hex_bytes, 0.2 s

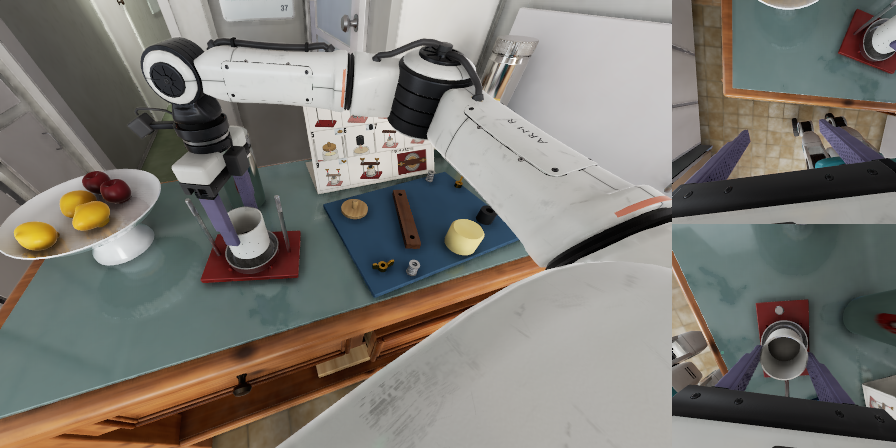R -186 340 331, 1 100 -1, 15 1 99, 80. L -376 226 17, 0 100 0, 86 0 52, 128. Base. Head -31 46. Camera 455, 0 72 69, 100 0 0

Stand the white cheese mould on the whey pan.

801801854800800800634800800800800800800000800800800800800
